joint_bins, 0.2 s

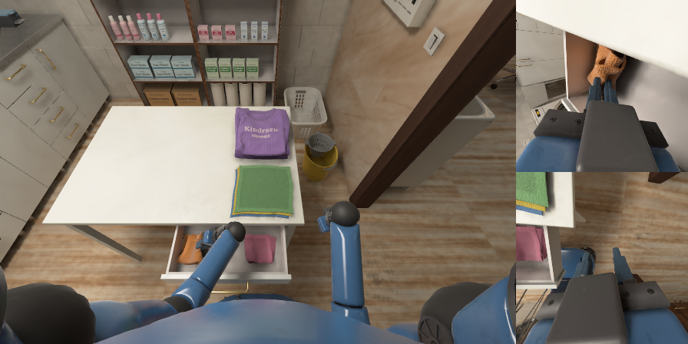R joints 5 -13 120 -4 -93 -21, 399 -257 890, 23 -9 -97, 26 -96 15, 39. L joints -25 -1 71 -40 -92 31, 370 238 749, 0 71 -71, 0 -71 -71, 8. Torso joints 747. Base. Head 0 55. Camera 102 0 1662, 57 0 -82, 0 -100 0

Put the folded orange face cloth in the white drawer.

128 128 128 128 128 128 107 124 134 113 130 133 137 14 128 128 128 128 128 128
